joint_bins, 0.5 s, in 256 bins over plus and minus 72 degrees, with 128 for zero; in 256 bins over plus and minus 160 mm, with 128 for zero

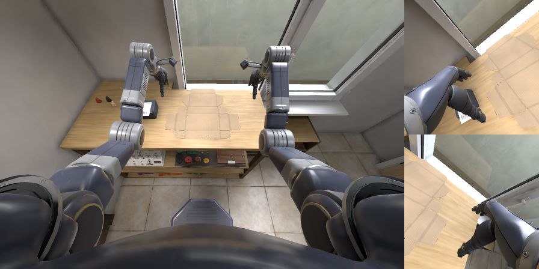R joints 9 58 -6 58 2 -85 -1, 675 -264 1049, -12 -4 -99, 99 -8 -11, 96, tips 15 -12 123, 21 106 124, 4 106 125, -13 107 122, -28 104 102. L joints 7 62 -15 50 12 -82 5, 693 201 1046, -14 0 -99, -99 0 14, 96, tips 15 12 123, 21 -106 124, 4 -106 125, -13 -107 122, -28 -104 102. Torso joints 680. Base. Head 0 58. Camera 105 0 1526, 53 0 -85, 0 -100 0

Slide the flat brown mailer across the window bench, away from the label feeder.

116 134 138 116 124 131 128 255 128 128 128 128 128 128 128 128 128 128 128 128 128 128 128 128 128 128 128 128 128 128 255 128 128 128 128 128 128 128 128 128 128 128 128 128 128 128 127 128 128 128 128 128
